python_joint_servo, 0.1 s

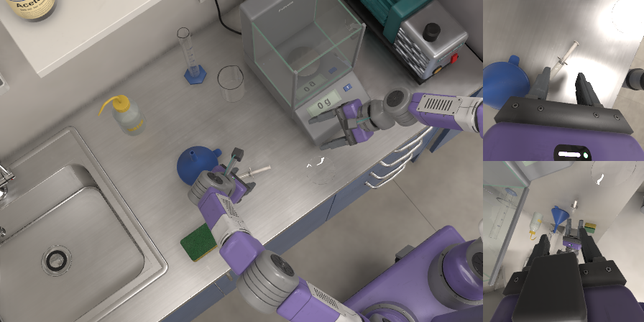R joints 0 21 4 115 56 26 39, 504 -40 177, 42 66 -62, -88 16 -44, 60. L joints 12 42 5 83 6 50 88, 552 172 60, 10 -46 -88, -98 -20 0, 50. Torso joints 249. Camera 149 361 1647, 27 -13 -95, -58 -81 -5
right.servo_j([0.003, 0.367, 0.069, 2.012, 0.982, 0.450, 0.678])
right.gripper.move(0.060)
left.servo_j([0.214, 0.737, 0.083, 1.450, 0.112, 0.879, 1.534])
left.gripper.move(0.050)
torso.move(0.249)

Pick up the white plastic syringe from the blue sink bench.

left.servo_j([0.208, 0.809, 0.092, 1.314, 0.090, 0.979, 1.491])
